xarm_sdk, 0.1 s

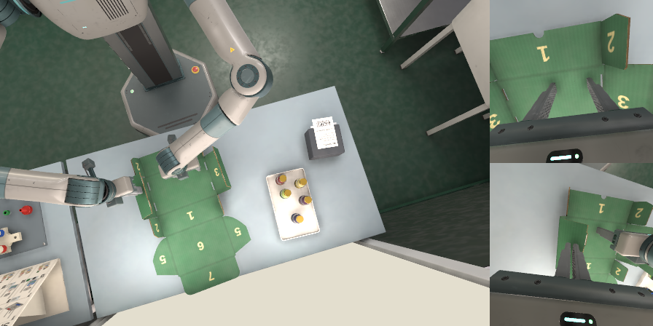R 623 -124 147, 0 16 -99, 2 99 16, 6. L 595 41 15, 0 0 -100, 1 100 0, 71. Base. Camera 798 202 1132, -14 5 -99, 34 94 0
right.set_servo_cartesian([623.0, -124.0, 146.5, 170.8, -0.2, 178.8])
right.set_gripper_position(37)
left.set_servo_cartesian([594.9, 41.0, 14.8, 180.0, 0.2, 179.7])
left.set_gripper_position(474)
base.move(0.0, 0.0, 0.0)

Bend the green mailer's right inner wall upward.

right.set_servo_cartesian([613.5, -130.8, 199.7, 179.1, 0.0, 166.3])
right.set_gripper_position(84)
left.set_servo_cartesian([593.4, 43.1, -0.2, 179.7, -0.1, 179.6])
left.set_gripper_position(481)
base.move(0.0, 0.1, 0.0)
